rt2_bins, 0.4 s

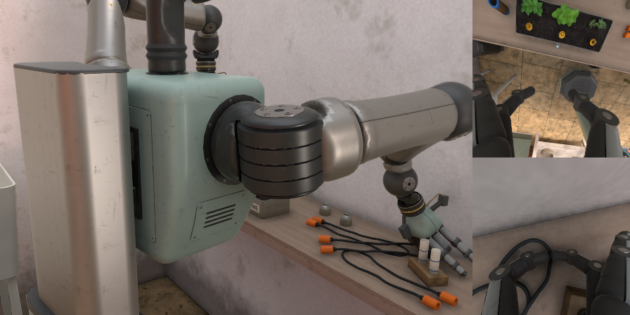R 700 -191 824, 41 -27 -87, -31 -94 14, 2, tips 0 -12 128, 23 100 131, 0 8 131, -23 100 131. L 493 452 1103, 0 0 -100, 0 -100 0, 54, tips 0 37 145, 23 -101 130, 0 -34 146, -23 -101 130. Base. Camera -375 -638 1349, 65 72 -25, 74 -67 1

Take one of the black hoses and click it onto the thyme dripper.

0 129 128 135 128 128 128 255 128 132 128 128 128 128 128 124 128 128 128 128 128 128 128 128 128 128 145 128 128 128 128 128 128 128 128 128 128 128 128 128 128 128
